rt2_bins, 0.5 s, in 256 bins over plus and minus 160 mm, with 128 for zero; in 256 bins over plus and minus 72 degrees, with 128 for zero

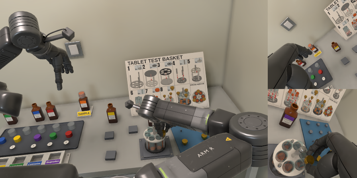R 462 -333 110, 0 1 -100, 86 -51 0, 16, tips 14 31 123, 24 62 125, 6 62 124, -10 40 62, -21 39 56. L 437 -12 407, 0 0 -100, -100 0 0, 96, tips 15 12 123, 21 -106 124, 4 -106 125, -13 -107 122, -28 -104 102. Base. Camera -198 -300 721, 85 8 -51, 2 -99 -11

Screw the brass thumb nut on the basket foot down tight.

0 129 128 129 128 128 51 251 127 115 134 128 134 131 128 134 131 128 128 125 128 128 126 129 128 128 128 128 128 0 128 128 128 128 128 128 128 128 128 128 128 128 128 128 128 128 128 128
